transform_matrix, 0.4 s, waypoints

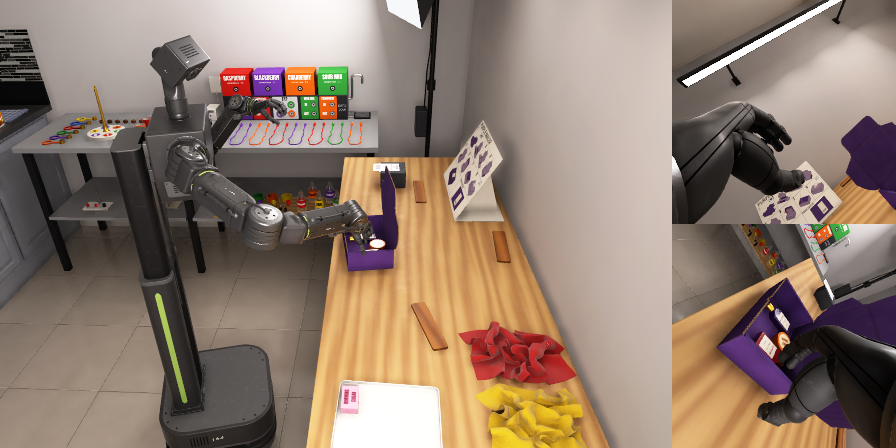R 571 -229 130, 27 -5 -96, 19 98 1, 52, tips 13 7 105, 20 71 105, 5 72 105, -8 34 54, -18 33 50. L 378 353 382, 63 -53 -57, -44 37 -82, 32, tips 12 -18 104, 18 -61 105, 4 -62 105, -11 -62 102, -23 -64 91. Base. Camera 251 -1585 1037, 15 85 -51, 98 -19 -3
right matrix: -0.945 0.192 0.265 0.571 0.186 0.981 -0.046 -0.229 -0.269 0.006 -0.963 0.130; gripper: 0.052; thumb: 0.013 0.007 0.105; index: 0.020 0.071 0.105; middle: 0.005 0.072 0.105; ring: -0.008 0.034 0.054; little: -0.018 0.033 0.050
left matrix: -0.642 -0.439 0.629 0.378 -0.767 0.368 -0.526 0.353 0.000 -0.820 -0.573 0.382; gripper: 0.032; thumb: 0.012 -0.018 0.104; index: 0.018 -0.061 0.105; middle: 0.004 -0.062 0.105; ring: -0.011 -0.062 0.102; little: -0.023 -0.064 0.091
base: 0.000 0.000 0.000

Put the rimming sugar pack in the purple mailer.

right matrix: -0.780 0.606 0.156 0.543 0.597 0.795 -0.105 -0.329 -0.188 0.011 -0.982 0.131; ring: -0.008 0.034 0.055; little: -0.017 0.033 0.049
left matrix: -0.642 -0.439 0.629 0.378 -0.767 0.368 -0.526 0.353 -0.001 -0.820 -0.573 0.382; thumb: 0.012 -0.017 0.104; middle: 0.004 -0.061 0.105
